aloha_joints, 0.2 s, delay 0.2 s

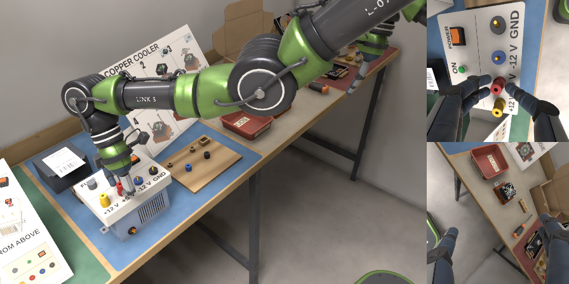R joints -14 -3 117 20 -112 31, 491 -79 217, 57 14 -81, 80 -30 51, 126, tips 0 -75 146, 12 74 147, -12 74 147. L joints 40 40 44 -16 -106 -38, 533 614 144, 23 2 -97, -97 -6 -23, 22, tips 0 20 145, 12 -19 147, -12 -19 147. Torso joints 826. Base. Camera -64 722 703, 66 -41 -63, -57 -82 -7
[0.698, 0.707, 0.776, -0.282, -1.848, -0.666, 0.17, 0.000, 0.020, 0.145, 0.012, -0.019, 0.147, -0.012, -0.019, 0.147, -0.251, -0.047, 2.033, 0.348, -1.963, 0.546, 1.00, 0.000, -0.075, 0.146, 0.012, 0.074, 0.147, -0.012, 0.074, 0.147, 0.826, 0.000, 0.000, 0.000]

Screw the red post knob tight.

[0.722, 0.728, 0.738, 0.161, -1.911, 0.357, 0.17, 0.000, 0.020, 0.146, 0.012, -0.019, 0.146, -0.012, -0.019, 0.147, -0.251, -0.048, 2.034, 0.348, -1.964, 0.546, 1.00, 0.000, -0.075, 0.146, 0.012, 0.074, 0.147, -0.012, 0.074, 0.147, 0.826, 0.000, 0.000, 0.000]
